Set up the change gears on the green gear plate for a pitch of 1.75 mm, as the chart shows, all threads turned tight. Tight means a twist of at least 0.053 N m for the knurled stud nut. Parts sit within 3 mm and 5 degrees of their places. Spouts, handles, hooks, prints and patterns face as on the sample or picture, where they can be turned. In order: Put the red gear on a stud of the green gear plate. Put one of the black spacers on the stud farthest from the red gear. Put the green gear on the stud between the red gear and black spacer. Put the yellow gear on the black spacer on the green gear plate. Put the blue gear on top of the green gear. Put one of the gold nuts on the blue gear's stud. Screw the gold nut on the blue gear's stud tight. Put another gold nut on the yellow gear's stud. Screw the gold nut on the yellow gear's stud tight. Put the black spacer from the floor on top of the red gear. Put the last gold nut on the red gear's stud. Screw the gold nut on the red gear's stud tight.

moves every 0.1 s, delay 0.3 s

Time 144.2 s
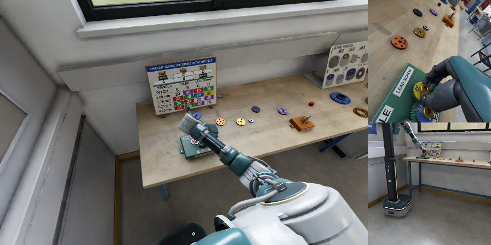C551 R532666361507599509597491522010t517531624i523559626m506553625r490543556l478542551e560624290 E475551

R498499499500519499500e448502498
R499499500500532500500e429491509
R498499501500544500500e419475524
R497499501500546499500t503519494i499487495m500496498e432464534
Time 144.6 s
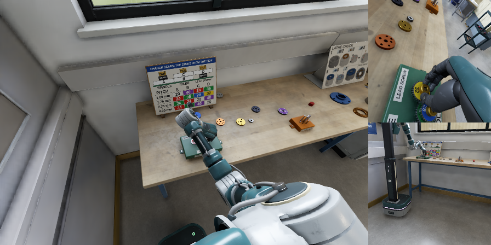C551 R532666361508599507600492498011t516531624i523559626m506554625r490543556l478542551e538631284 E475551

R497499501500540499500t504521493i498486494m499494497e454462536
R498499500500525500500i498485494
hold
Rt504519494i497484493m500493497
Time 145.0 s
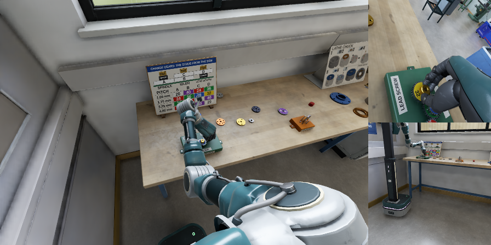C551 R533666362511599501583492445011t514530624i523558626m506554625r490543556l478542551e510622292 E475551

R499499499500500499500
Rt504517495i497485494m500495498
Rt503518495m500495498
R500499499t502516495i498487495
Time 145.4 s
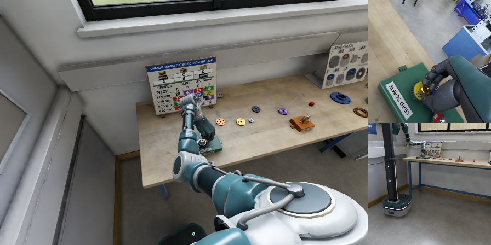C551 R532666361510599498569492428010t515531624i524559626m506554625r490543556l478542551e504616297 E475551

R501498499t501506498i499495498m500498499e498498502
Rt500499500i499500500m500500499e497497502
R502497499i499502500m500501500
R503495500501499500500t500499500i499502500m500502500
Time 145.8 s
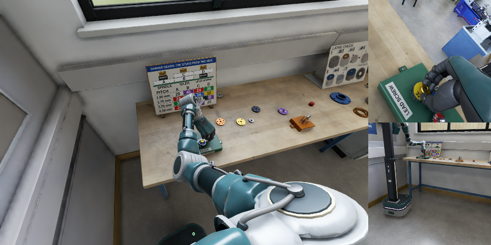C551 R532666361511599498569491428011t515530624i524559626m506554625r490543556l478542551e504616298 E475551

R503495499501488500500t501499500i500503500m500502500e508510491
R503496499500475500500t501496500i500506500m500506500r500499501l500500501e519522479
R502497498500462500500t501494500i501507500m500513499r500498503l501498503e536532469
R501498498500453500500t500494500r500497505l501497504e550534464
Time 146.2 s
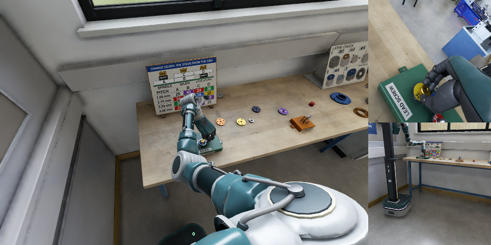C551 R533665361511599498569491429016t515527624i523561626m506556625r490543556l478542551e503616297 E475551

R500499496500448500500t500498500m500507500r500498506l500499504e555530462
R499499497500447500500t500502500l500500502e553523462
R499499498500447500500t500504500l500500502
R499500498499447500500r500500502
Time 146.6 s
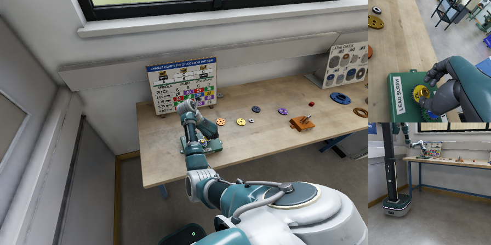C551 R534664362510599504596491472030t515522624i523568626m506567625r490541559l478540554e517628285 E475551

R501500499500447500500r500500502l500500502
R502499499500448500500r500500502l501500502
R502499499500448500500r500500502
R502499500501448500500
